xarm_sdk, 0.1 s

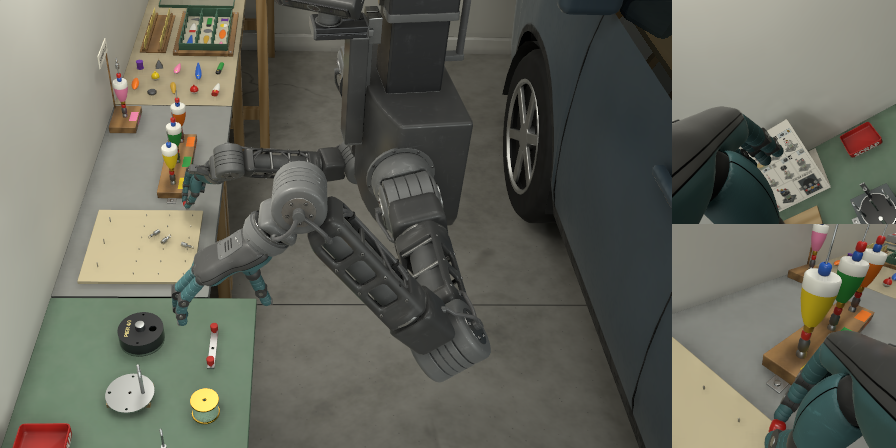R 467 -325 58, 38 11 -92, 25 -97 -1, 2, tips 15 34 124, 16 58 125, 7 44 65, -10 42 58. L 382 529 552, 0 0 -100, -100 0 0, 96, tips 15 12 123, 21 -106 124, 4 -106 125, -13 -107 122. Base. Camera 375 1339 1389, -14 -75 -65, -99 15 4
right.set_servo_cartesian([467.5, -324.6, 57.8, -179.4, -23.5, 14.3])
right.set_gripper_position(20)
right.move_thumb(15.2, 33.7, 124.4)
right.move_index(16.0, 57.5, 125.1)
right.move_middle(6.6, 44.3, 65.4)
right.move_ring(-9.8, 41.7, 58.3)
left.set_servo_cartesian([382.2, 528.9, 552.0, -180.0, 0.0, -90.1])
left.set_gripper_position(850)
left.move_thumb(15.0, 12.0, 123.1)
left.move_index(21.1, -105.6, 124.2)
left.move_middle(4.0, -106.2, 125.3)
left.move_ring(-12.6, -106.9, 121.5)
base.move(0.0, 0.0, 0.0)

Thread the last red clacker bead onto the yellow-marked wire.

right.set_servo_cartesian([467.3, -340.3, 77.2, -178.8, -33.3, 14.8])
right.set_gripper_position(0)
right.move_thumb(16.1, 40.1, 122.6)
right.move_index(16.8, 52.7, 123.5)
right.move_middle(6.5, 44.1, 65.2)
right.move_ring(-9.8, 41.6, 58.1)
left.set_servo_cartesian([381.9, 528.9, 551.4, -180.0, 0.0, -90.1])
